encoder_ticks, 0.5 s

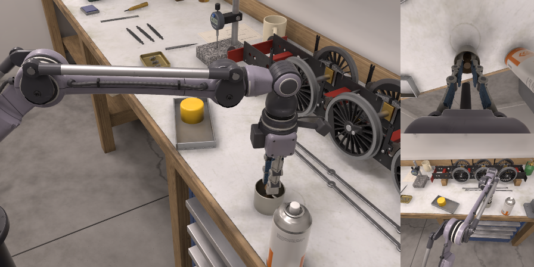R joints 23 51 96 0 90 0, 580 -241 70, -1 0 -100, -38 -93 0, 19. Camera 179 -702 654, 37 70 -61, 88 -47 -2
2305,2628,3138,2048,3076,2045,19

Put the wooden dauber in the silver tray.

2305,2623,3087,2048,3075,2045,10
